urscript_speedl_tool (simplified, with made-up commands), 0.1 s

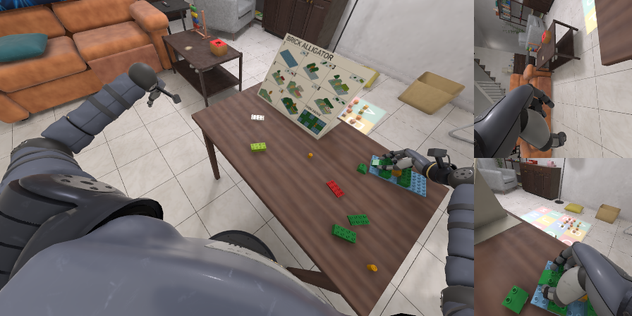R 578 541 324, -43 86 29, 54 -1 84, 20, tips 16 22 124, 15 68 125, 7 45 63, -10 43 56, -22 42 51. L -350 430 568, -56 82 11, -19 0 -98, 34, tips 15 -13 124, 15 -80 125, 6 -44 74, -10 -40 66, -21 -39 59. Base. Camera 572, 0 84 54, 100 0 0

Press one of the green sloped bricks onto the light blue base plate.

right: speedl(in_tool([0.151, -0.039, -0.052, 0.11, 0.01, -0.15]), a=5)
right: rq_move(164)
right: set_thumb([-0.001, -0.055, -0.002])
right: set_index([0.001, 0.068, -0.001])
right: set_middle([0.000, 0.000, 0.040])
right: set_ring([0.000, -0.030, 0.010])
right: set_little([0.010, -0.010, 0.040])
left: speedl(in_tool([0.000, 0.000, 0.000, 0.00, 0.00, 0.00]), a=5)
left: rq_move(166)
left: set_thumb([0.000, 0.000, 0.000])
left: set_index([0.000, 0.000, 0.000])
left: set_middle([0.000, 0.000, 0.000])
left: set_ring([0.000, 0.000, 0.000])
left: set_little([0.000, 0.000, 0.000])
set_base([0.000, 0.000, 0.00])
